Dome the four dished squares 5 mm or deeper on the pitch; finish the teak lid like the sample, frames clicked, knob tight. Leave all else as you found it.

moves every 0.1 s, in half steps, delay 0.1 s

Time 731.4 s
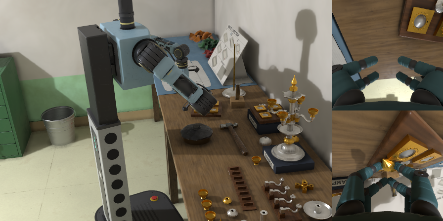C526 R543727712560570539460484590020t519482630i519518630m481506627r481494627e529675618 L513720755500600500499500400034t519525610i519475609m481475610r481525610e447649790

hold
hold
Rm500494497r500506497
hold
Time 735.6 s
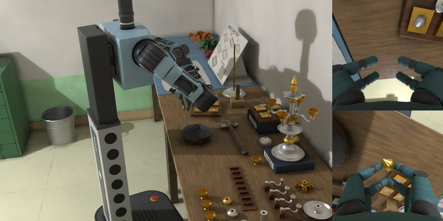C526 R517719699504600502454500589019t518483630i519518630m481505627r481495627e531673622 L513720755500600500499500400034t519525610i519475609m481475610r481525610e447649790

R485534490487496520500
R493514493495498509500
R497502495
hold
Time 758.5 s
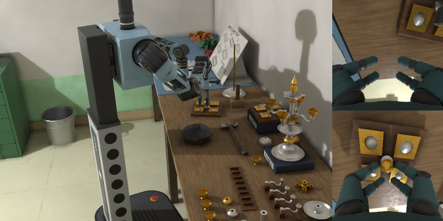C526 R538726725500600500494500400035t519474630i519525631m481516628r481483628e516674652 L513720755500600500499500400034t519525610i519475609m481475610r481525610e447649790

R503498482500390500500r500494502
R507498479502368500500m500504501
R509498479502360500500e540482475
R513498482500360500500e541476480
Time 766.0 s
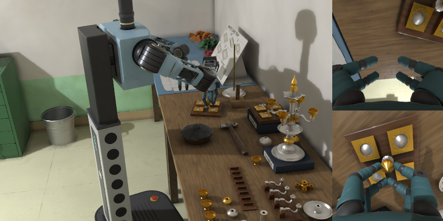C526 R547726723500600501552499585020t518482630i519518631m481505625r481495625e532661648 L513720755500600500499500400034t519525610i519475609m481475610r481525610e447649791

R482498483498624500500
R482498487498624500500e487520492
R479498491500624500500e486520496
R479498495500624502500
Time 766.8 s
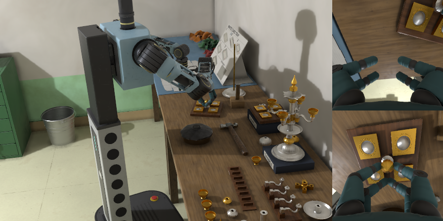C526 R541726721500600500591500458020t518482630i519518630m481505625r481495625e526670646 L513720755500600500499500400034t519525610i519475609m481475610r481525610e447649790

R484498512500626500500e471514518
R486498514500624500500e473510520
R490498517502624500500e472508524
R494498515502618500500e470506524
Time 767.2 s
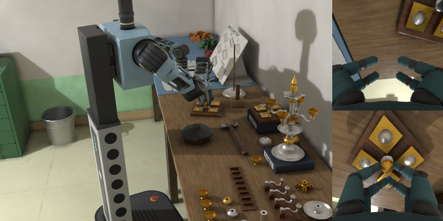C526 R538726724500600500539500408020t518482630i519518630m481505625r481495625e521673648 L513720755500600500499500400034t519525610i519475609m481475610r481525610e447649790

R496498512500584500500
R497498504500544500500
R498498500
hold
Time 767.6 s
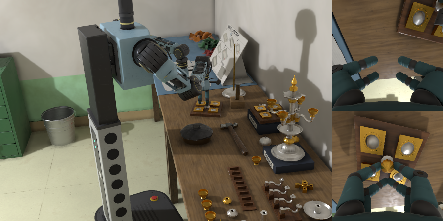C526 R538726726500600500495500400020t518482630i519518630m481505625r481495625e517673652 L513720755500600500499500400034t519525610i519475609m481475610r481525610e447649790

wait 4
R498500498
hold
hold
R498498498t500525489i500462475m500476483r500524483
R498496498t500509497i500485494m500491495r500509495
Rt500499500i500501500m500501500r500499500
Rt500497500i500503500m500503500r500497500
Rt500495500i500504500m500504500r500496500
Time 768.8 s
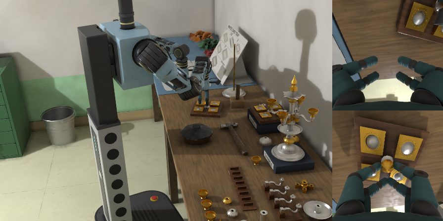C526 R538726726500600500495500400022t518480630i519519631m481506626r481494626e517673652 L513720755500600500499500400034t519525610i519475609m481475610r481525610e447649790

R499498496500494500500
R499498490500456500500t500499500
R503498482500410498500i500502500m500509503r500491503
R505498479502376498500t500500501m500512504r500488504
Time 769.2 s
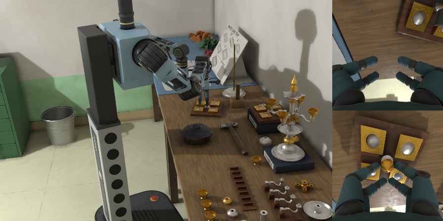C526 R538726725500600500501500400030t518476630i519523631m481509626r481490626e517673651 L513720755500600500499500400034t519525610i519475609m481475610r481525610e447649790

R509498477502364500500t500499501i500502500m500512504r500488504e540486473
R513500480500360500500m500509503r500491503e542478478
R517500482500360500500t500499500
R518500486500358500500m500503501r500497501
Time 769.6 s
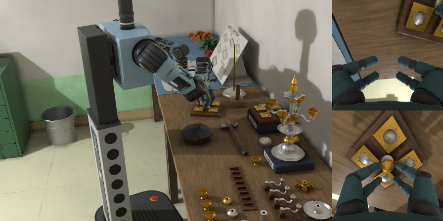C526 R539726722500600501569500427033t518476631i519525631m481521630r481479630e523672647 L513720755500600500499500400034t519525610i519475609m481475610r481525610e447649790

R521498491500360500500m500502500
R523498495500358500500
R522498499500360500500m500501500r500499500
R520498505500358500500
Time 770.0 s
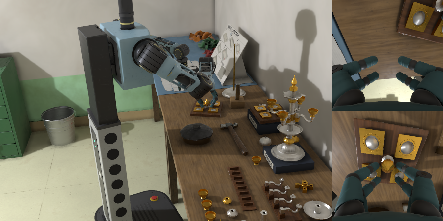C526 R543726721500600500600500501034t518475631i519525631m481524631r481476631e528668645 L513720755500600500499500400034t519525610i519475609m481475610r481525610e447649790

R519498509500360500500e518466517
R516498512500358500500e515464520
R514498516500360500500
R507498519502358500500
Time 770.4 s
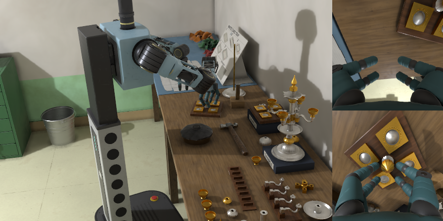C526 R546726722500600500567500574034t518475631i519525631m481525631r481475631e531662647 L513720755500600500499500400034t519525610i519475609m481475610r481525610e447649790

R503498521502358500500
R499498520502358500500
R495496520500360498500
R490498517500360498500
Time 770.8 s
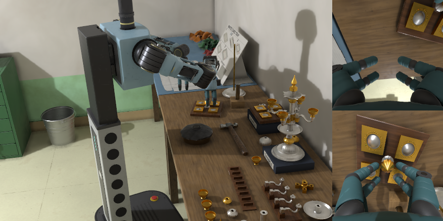C526 R547726726500600500490500600034t518475631i519525631m481525631r481475631e531658652 L513720755500600500499500400034t519525610i519475609m481475610r481525610e447649790

R486498516500358498500
R482498512500358500500e497482518
R479498509500358500500e498484512
R477498505500360500500e501486508
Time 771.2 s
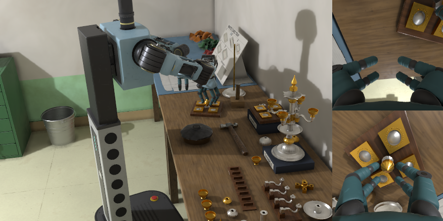C526 R545726729500600500420500560034t518475631i519525631m481525631r481475631e530656655 L513720755500600500499500400034t519525610i519475609m481475610r481525610e447649790

R476498501500360500500e502490502
R476498497500360500500e504492499
R479498491502358500500e511490493
R480500487500358500500
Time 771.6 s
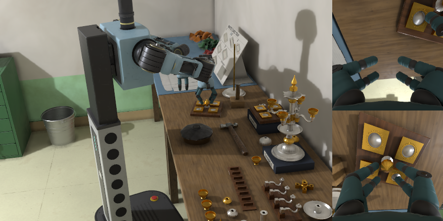C526 R541726730500600500402500483034t518475631i519525631m481525631r481475631e531654656 L513720755500600500499500400034t519525610i519475609m481475610r481525610e447649790

R482500481500358500500
R485498480500360500500
R489498478500368500500
R492498483500404500500
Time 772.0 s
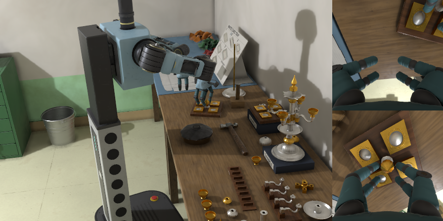C526 R539726728500600500446500416034t518475631i519525631m481525631r481475631e534652653 L513720755500600500499500400034t519525610i519475609m481475610r481525610e447649790

hold
hold
hold
hold
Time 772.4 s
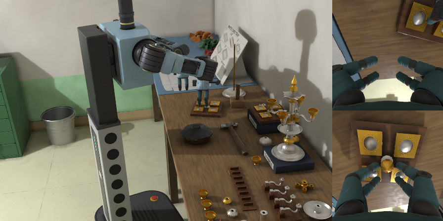C526 R538726726500600500485500401034t518475631i519525631m481525631r481475631e535652652 L513720755500600500499500400034t519525610i519475609m481475610r481525610e447649790

Rt500506500i500495500m500495500r500506500
R500498500t500512500i500489500m500488500r500512500
Rt500512500i500489500r500512500
Rt500502499i500497499m500496499r500504499
Rt500514493i500476489m500481490r500520490
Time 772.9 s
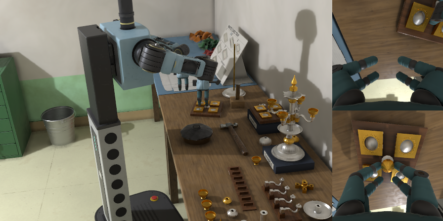C526 R538726726500600500485500401023t518481632i519521632m481516631r481484631e535652652 L513720755500600500499500400034t519525610i519475609m481475610r481525610e447649790

Rt500527484i500459473m500466475r500534475
Rt500533479i500453464m500461468r500538467
Rt500532480m500469474r500530474
Rt500534479i500452462m500467473r500532473
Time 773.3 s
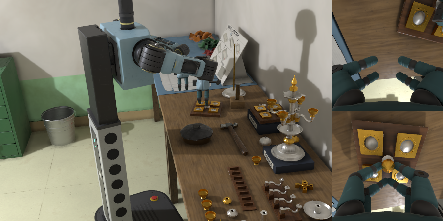C526 R538726726500600500485500401020t518483630i519519630m481505625r481496625e535652652 L513720755500600500499500400034t519525610i519475609m481475610r481525610e447649790

Rt501534480i500452463
hold
hold
hold
hold
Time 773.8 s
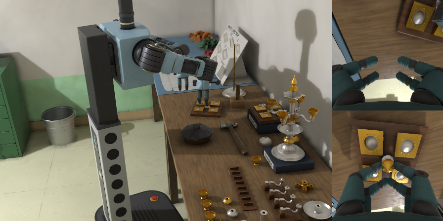C526 R538726726500600500485500401020t519483630i519519631m481505626r481496626e535652652 L513720755500600500499500400034t519525610i519475609m481475610r481525610e447649790

R498494498
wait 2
R501496504502540500500
R505498509502580500500
R508500513500612498500
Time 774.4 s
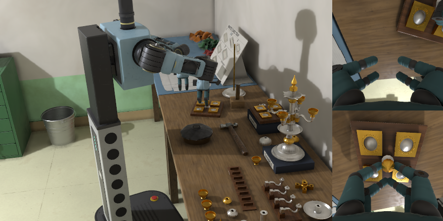C526 R538726727499600500481500402020t519483630i519519631m481505626r481496626e535652652 L513720755500600500499500400034t519525610i519475609m481475610r481525610e447649790

R510502514500622498500e485504518
R513502510500624498500e487502518
R515500506500624500500
R518500503500624500500
